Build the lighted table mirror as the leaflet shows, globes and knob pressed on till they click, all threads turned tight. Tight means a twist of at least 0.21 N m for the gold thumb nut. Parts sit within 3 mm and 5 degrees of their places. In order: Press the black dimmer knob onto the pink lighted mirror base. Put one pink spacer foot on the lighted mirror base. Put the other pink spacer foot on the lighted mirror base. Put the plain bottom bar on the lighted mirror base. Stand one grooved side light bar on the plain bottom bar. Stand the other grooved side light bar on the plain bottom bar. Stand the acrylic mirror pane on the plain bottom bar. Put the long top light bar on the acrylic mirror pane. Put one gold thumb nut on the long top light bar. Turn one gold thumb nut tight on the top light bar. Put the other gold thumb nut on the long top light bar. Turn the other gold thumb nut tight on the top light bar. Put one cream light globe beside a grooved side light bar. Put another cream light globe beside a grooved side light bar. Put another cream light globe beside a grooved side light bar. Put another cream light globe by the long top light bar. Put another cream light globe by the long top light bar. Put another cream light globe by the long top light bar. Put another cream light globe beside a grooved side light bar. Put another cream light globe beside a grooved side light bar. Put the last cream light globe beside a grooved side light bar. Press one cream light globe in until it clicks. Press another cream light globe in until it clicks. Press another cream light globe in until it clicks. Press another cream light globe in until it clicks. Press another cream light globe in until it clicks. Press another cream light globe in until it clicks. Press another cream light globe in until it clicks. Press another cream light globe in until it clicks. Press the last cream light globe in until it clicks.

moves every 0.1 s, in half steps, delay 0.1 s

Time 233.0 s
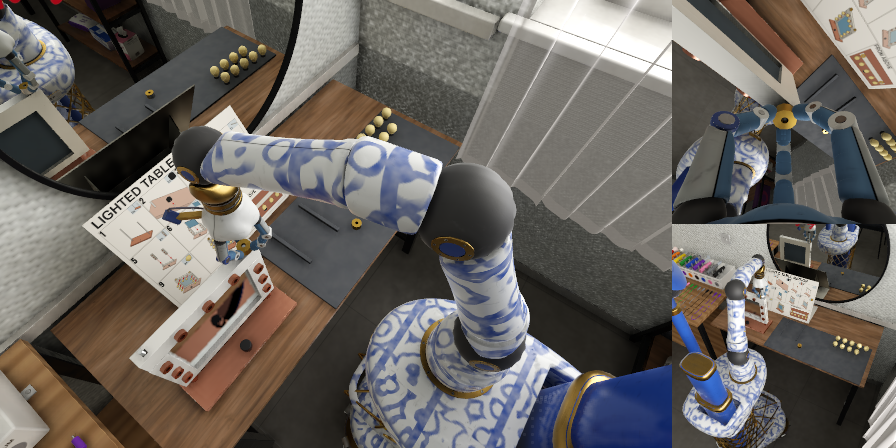C559 R456650329499600501551500586020t500482646i517510645m485508645e530575298

R500498500501622498500t500515492i482489489m518490489
R500498500501624498500t500507497i492495496m508496496
R500498500500618500500t500499500i500501500m499500500
R500498500500544500500i501501500m499500500
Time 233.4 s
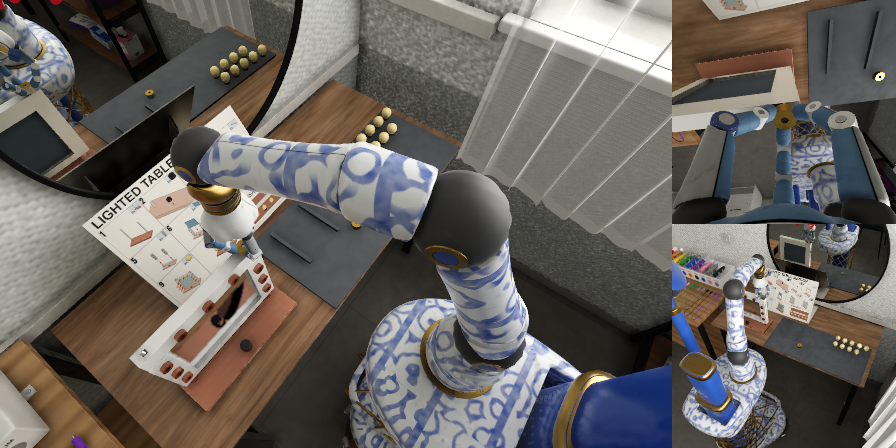C559 R456650329499600501600501504021t500482646i517510645m484509646e529576296

R500498500500450500500t500499500i501501500m498501500
R500498500500392500500t500499500i501501500
R502498501500378500500t500495500i504501500m497503500
R502500501500376500500t500492500i507503500m494504500
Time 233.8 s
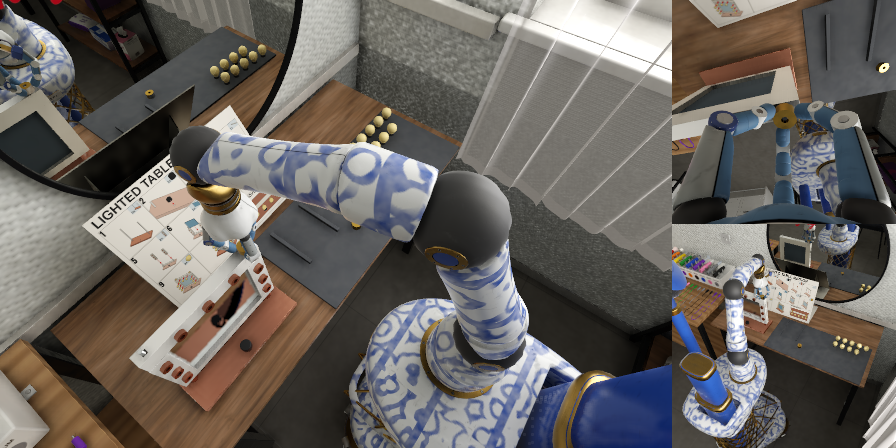C559 R456650329499600501596500528026t500480646i519512646m482509646e529576296

R502500501500376500500t500493500i505503501
R502500501499376502500t500496500i503502500
R502500501499378502500
R502500501500378500500
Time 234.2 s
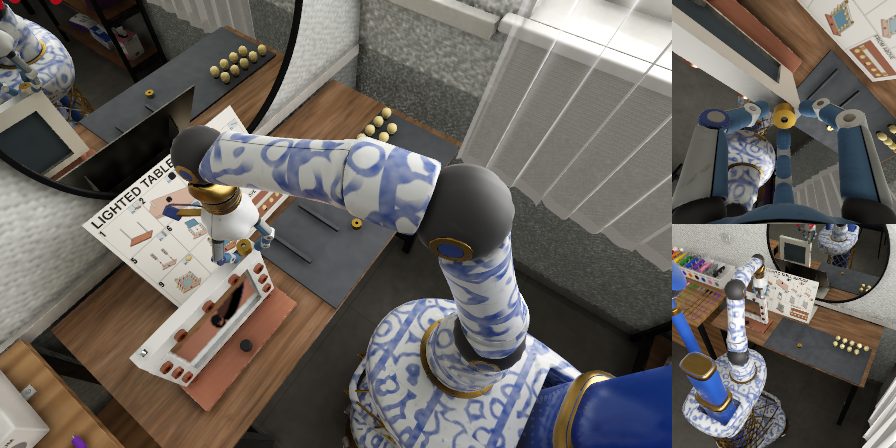C559 R456650329499600501528499596040t500472646i524514646m476513646e531575299

R502500501500378500500
R500500500500376500500
R499500502500376500500
R499498502500378500500
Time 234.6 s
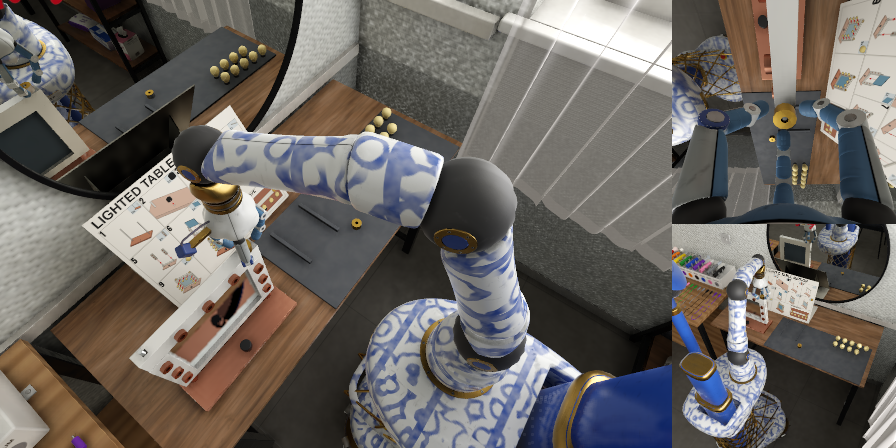C559 R456650329499600502453498588040t500472646i524514646m476513646e531575301

R499500502500378500500
R502500501500376500500
R500500500500376500500
R499500502500378500500
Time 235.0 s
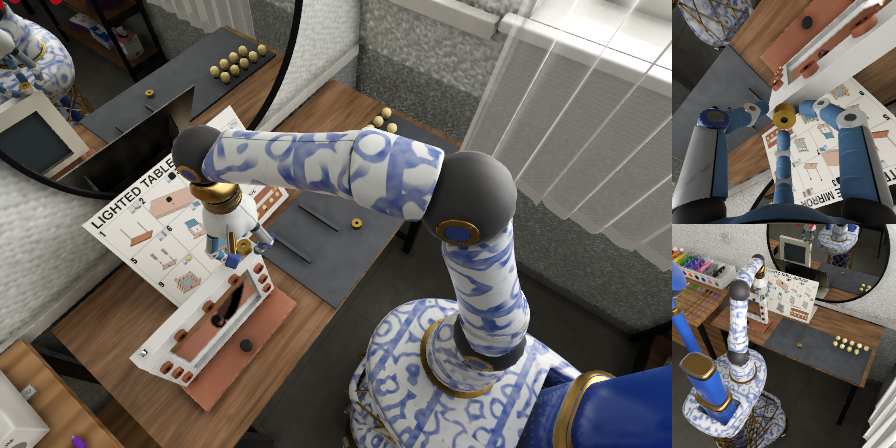C559 R456650330499600502400499508040t500472646i524514646m476513646e532576303

R499500502500378500500
R500498500500378500500
R498498499500378500500
R498500499500376500500
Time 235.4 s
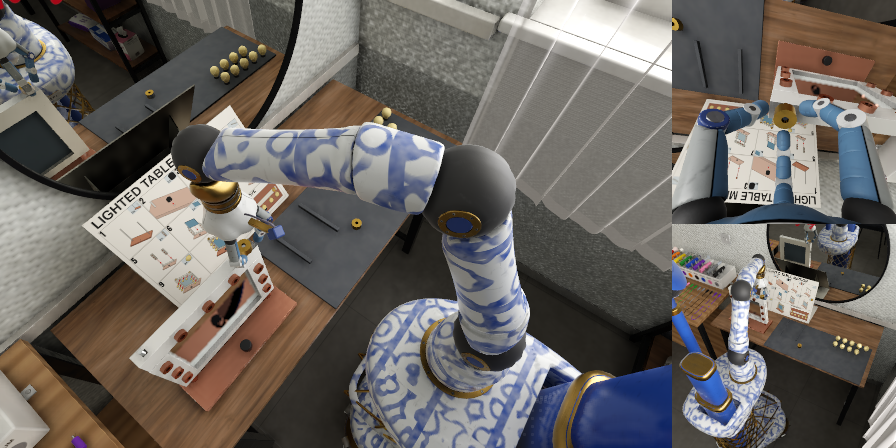C559 R456650330499600502423500437040t500472646i524514646m476513646e532576305

R500500500500376500500
R501500498500378500500
R501500498500378500500t500501500
R498500499500378500500t500507500i495497500m505498500
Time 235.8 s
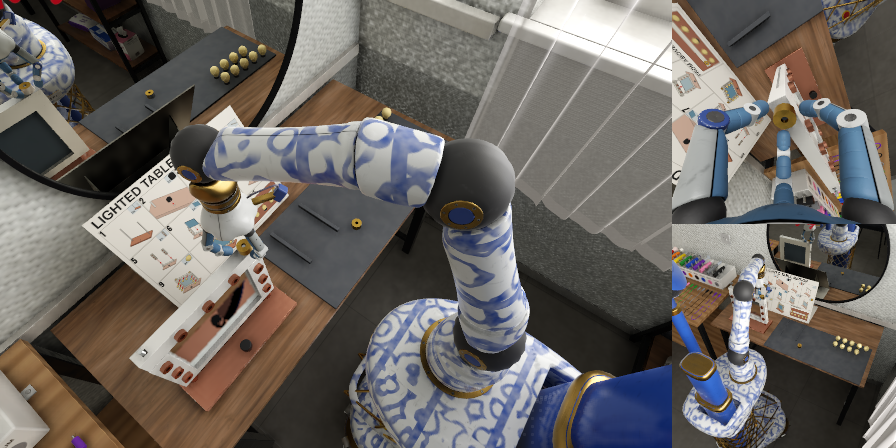C559 R456650329499600502500502400040t500472646i524514646m476513646e533576308

R498500499500378500500t500511500i491495500m509495500
R501498498500376500500t500505500
R503498500499380502500t500505500i497498500m504498500
R502500501499418502500t500502499i499499499
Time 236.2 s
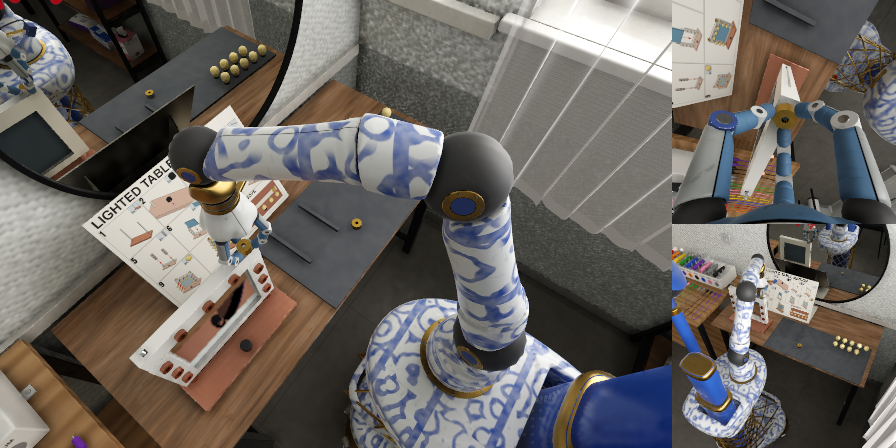C559 R455650329500600502578502437025t500480647i518511646m482510646e533577311

R500500500500464500500t500510496i491492495m510495495
Rt500517492i482487489m519490489
Rt500519490i478486486m523487485
R501500498500504500500m521488487
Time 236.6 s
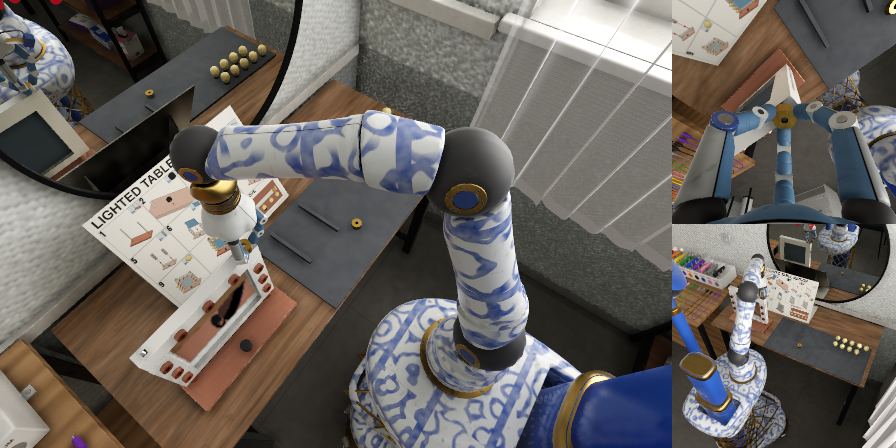C559 R456650329500600502595501470022t500482646i517510646m484509646e534577312

R500498500500540500500i479488487
R500498500500586500500
R500498500500616500500i478489487m520487487
R500498500500622500500
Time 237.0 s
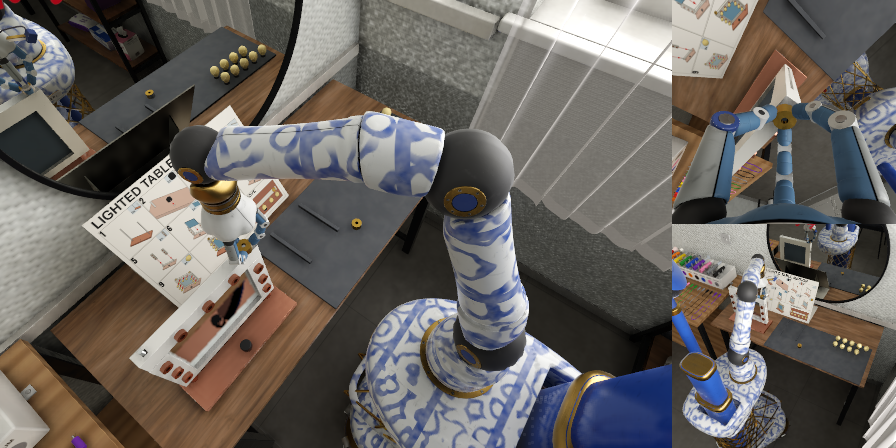C559 R456650329499600502583502444021t500483646i517509645m485510645e534577311

R500498500500624500500
R500498500500624500500
R500498500500622500500
R500498500500622500500
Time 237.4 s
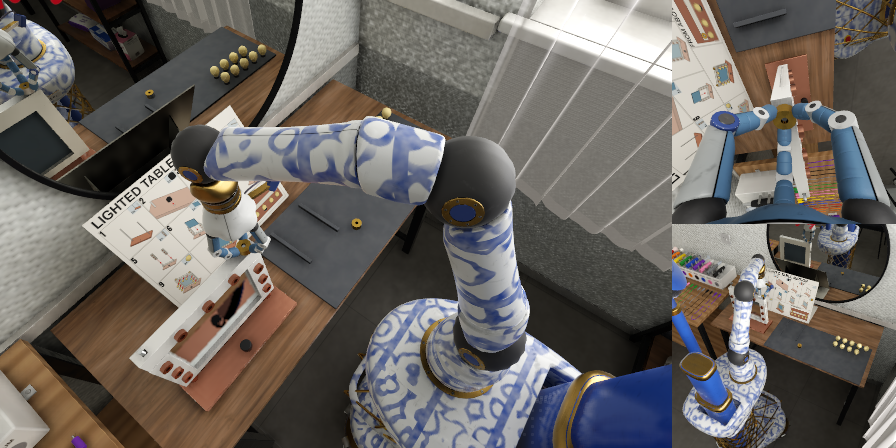C559 R456650330499600502508502400021t500482646i517509645m485509645e533576308

R500498500501624498500
R499498502500624500500
R499498502500622500500
R500498500500622500500i477490487m519486487
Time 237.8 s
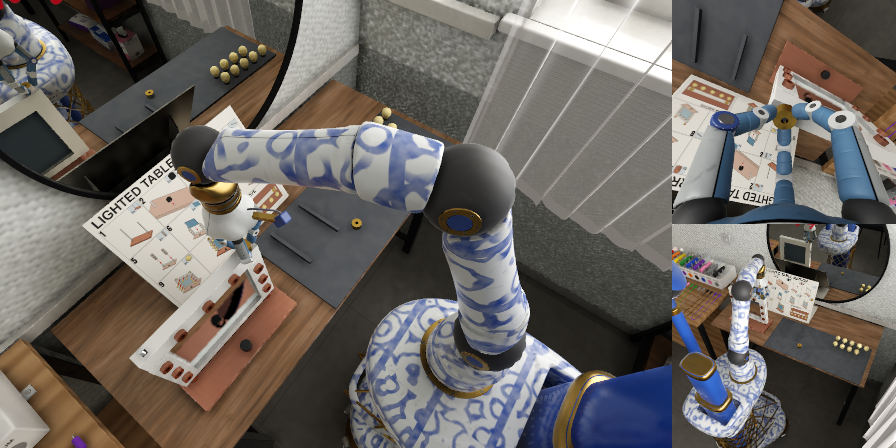C559 R456650330499600502428501430021t500482646i517509645m485509645e532576305

R500498500500624500500
R500498500500624500500
R502498501500624500500
R502498501500624500500
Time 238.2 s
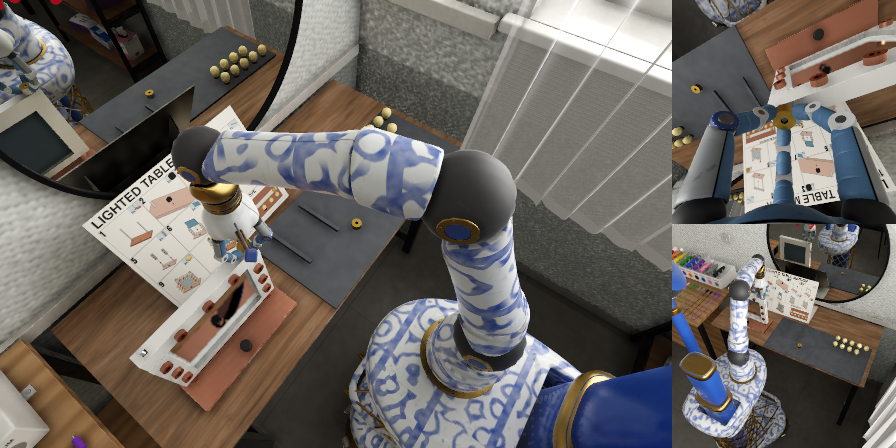C559 R456650329499600502401499511021t500482646i517509645m484509645e532576303

R502498501500622500500
R502498501500622500500
R502498501500624500500
R502498501500624500500
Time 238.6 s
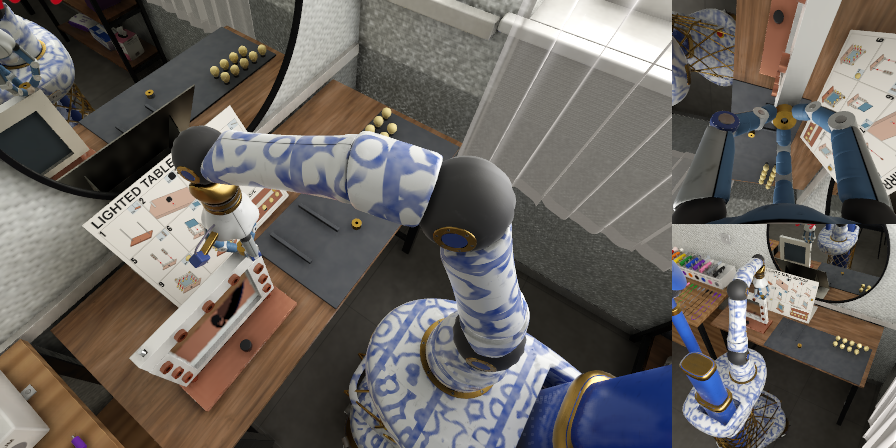C559 R456650329499600501446498584021t500482646i517509645m484509645e531575301

R500498500500624500500
R501498498500622500500
R501498498501622498500
R501498498501624498500
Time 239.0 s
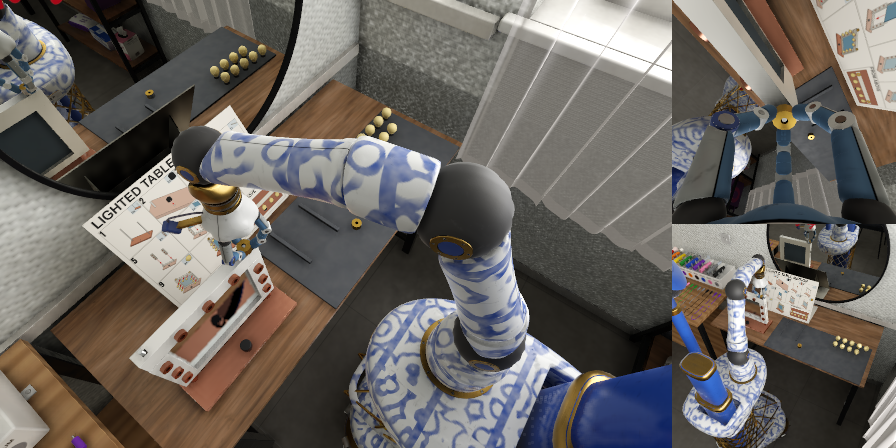C559 R456650329499600501531499595021t500482646i516510645m484509645e530575298

R501498498500624500500
R501498498500622500500t500515493i481492490m517488489
R501498498500622500500t500506497i492496496m508495496e500502497
R501498498500618500500t500499500i500500501m499500500
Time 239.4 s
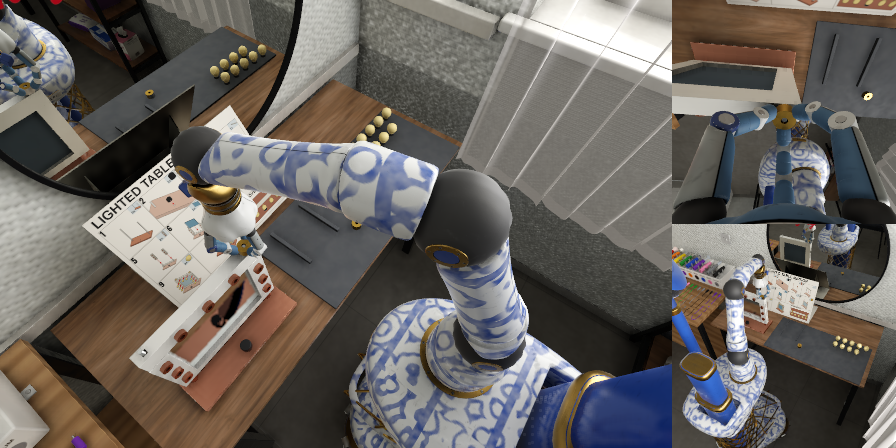C559 R456650329499600501597501526021t500482646i517510645m484509645e529576296

R501498498500546500500t500499500i501500500m499500500
R501500498500454500500t500499500i501501500m498501500
R501500498500396500500t500499499i501501499
R501500498500382500500t500496499i503502499m496502500
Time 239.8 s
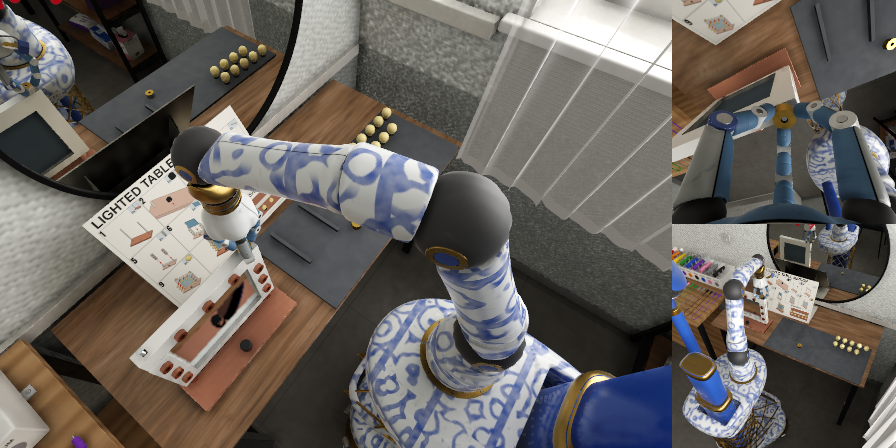C559 R456650329499600501600501506025t500480646i519510646m482509646e529576296

R502500501500382500500t500493500i506503500m495503500
R500500503500382500500i506504501m495503501
R502500501500382500500i504502501
R502500501500382500500i501501501m498502501
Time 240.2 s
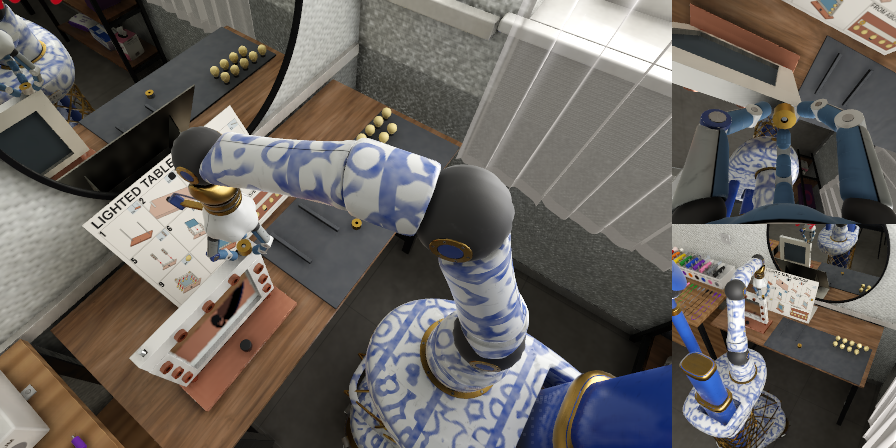C559 R456650329499600502562499579036t500474646i523513646m478512646e530576298

R502500501500382500500
R499498502500382500500
R499498502498382499500
R500500500498382499500
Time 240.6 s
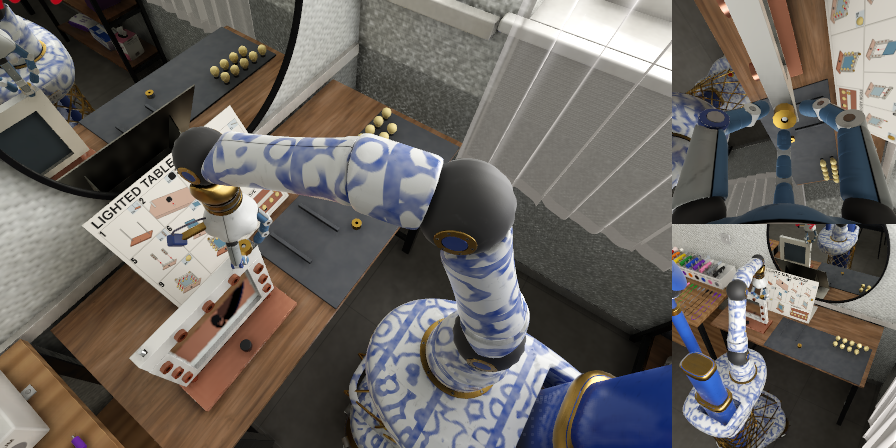C559 R456650329499600502471498596040t500473646i524514647m476514647e531576301

R500500500499382502500
R500500500499382502500
R500500503500382500500
R499500502500382500500
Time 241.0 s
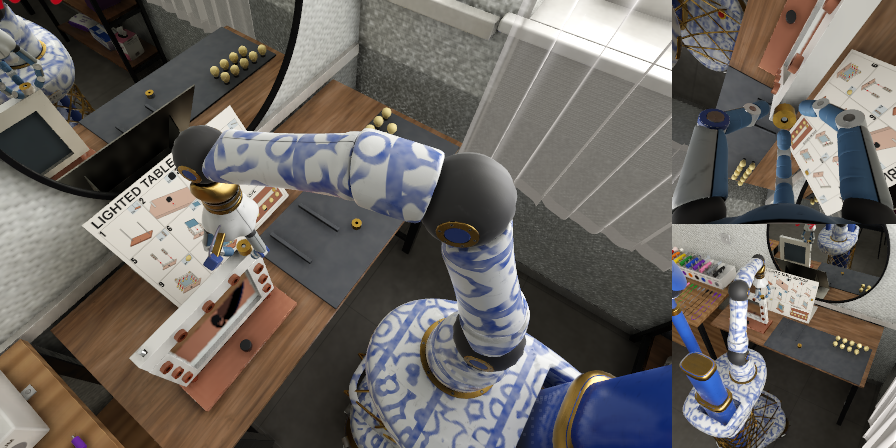C559 R456650329499600501414498551040t500473646i524514647m476514647e532576302

R498498499500382500500
R500498500500382500500
R499500502500382500500
R499500502500382500500
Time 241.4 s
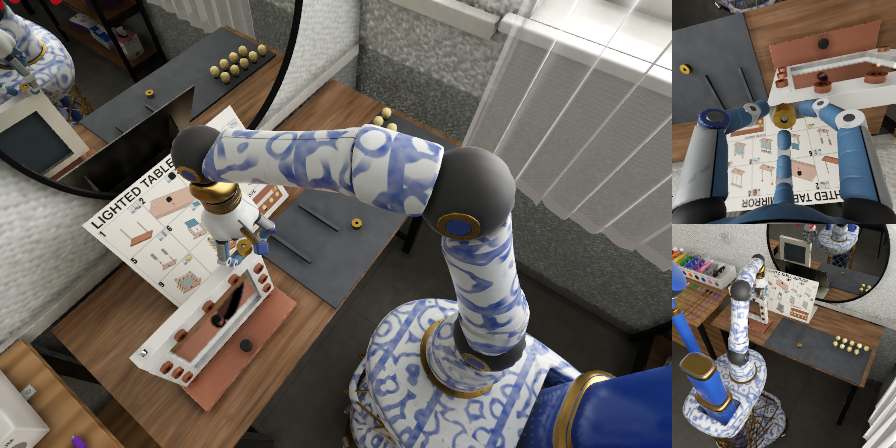C559 R456650330499600502409500459040t500473646i524514647m476514647e532576305

R498500499500382500500
R500500497500382500500
R500500497500382500500
R500500500500382500500t500501501i498499500m502499500
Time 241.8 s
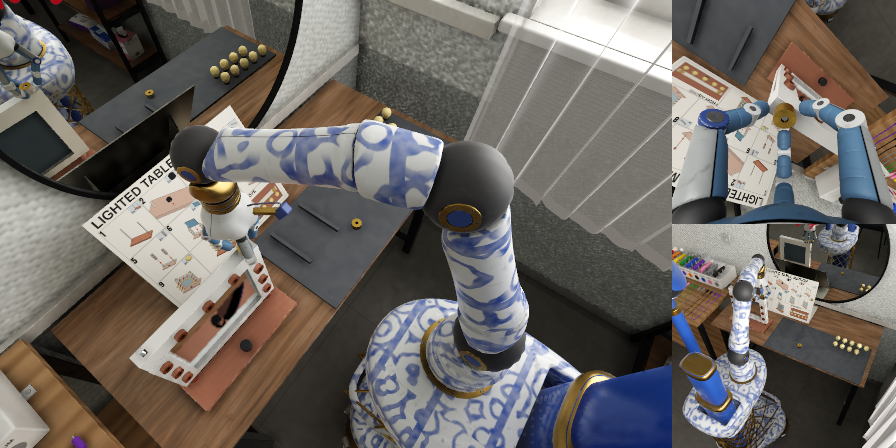C559 R456650329499600502461502408040t500472646i524514647m476514647e533576307

R500500500499382502500t500506501i494496500m505497500
R500498500499382502500t500510500i491495500
R501498498500382500500t500506500i495497500m505497500
R501500498500384500500t500505500i495497500m505497500
